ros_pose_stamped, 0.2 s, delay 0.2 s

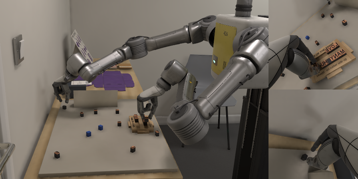R 823 -213 62, -10 -15 -98, 84 -53 0, 9, tips 16 33 134, 17 69 135, 6 47 80, -11 43 71. L 447 35 72, 0 1 -100, -100 1 0, 4, tips 16 -35 134, 17 -63 136, 7 -47 75, -11 -45 66. Base. Camera 646 1223 577, -11 -95 -31, -99 11 3
right_pose: {position: {x: 0.8230, y: -0.2125, z: 0.0617}, orientation: {x: 0.873, y: 0.480, z: -0.079, w: 0.041}}
right_gripper: {position: 0.0090}
right_thumb: {thumb_x: 0.0156, thumb_y: 0.0327, thumb_z: 0.1339}
right_index: {index_x: 0.0167, index_y: 0.0690, index_z: 0.1352}
right_middle: {middle_x: 0.0064, middle_y: 0.0468, middle_z: 0.0796}
right_ring: {ring_x: -0.0107, ring_y: 0.0432, ring_z: 0.0708}
left_pose: {position: {x: 0.4465, y: 0.0345, z: 0.0723}, orientation: {x: -0.704, y: 0.710, z: 0.003, w: 0.001}}
left_gripper: {position: 0.0042}
left_thumb: {thumb_x: 0.0160, thumb_y: -0.0350, thumb_z: 0.1343}
left_index: {index_x: 0.0173, index_y: -0.0634, index_z: 0.1361}
left_middle: {middle_x: 0.0068, middle_y: -0.0474, middle_z: 0.0746}
left_ring: {ring_x: -0.0105, ring_y: -0.0448, ring_z: 0.0664}
base: {forward: 0.0000, left: 0.0000, turn_left: 0.000}

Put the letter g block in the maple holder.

right_pose: {position: {x: 0.8225, y: -0.2120, z: 0.0584}, orientation: {x: 0.873, y: 0.479, z: -0.079, w: 0.042}}
right_gripper: {position: 0.0097}
right_thumb: {thumb_x: 0.0160, thumb_y: 0.0323, thumb_z: 0.1342}
right_index: {index_x: 0.0166, index_y: 0.0698, index_z: 0.1352}
right_middle: {middle_x: 0.0067, middle_y: 0.0464, middle_z: 0.0794}
right_ring: {ring_x: -0.0107, ring_y: 0.0434, ring_z: 0.0703}
left_pose: {position: {x: 0.4477, y: 0.0347, z: 0.0698}, orientation: {x: -0.707, y: 0.707, z: 0.003, w: 0.000}}
left_gripper: {position: 0.0000}
left_thumb: {thumb_x: 0.0168, thumb_y: -0.0401, thumb_z: 0.1332}
left_index: {index_x: 0.0179, index_y: -0.0583, index_z: 0.1347}
left_middle: {middle_x: 0.0067, middle_y: -0.0472, middle_z: 0.0752}
left_ring: {ring_x: -0.0108, ring_y: -0.0443, ring_z: 0.0667}
base: {forward: 0.0000, left: 0.0001, turn_left: 0.000}
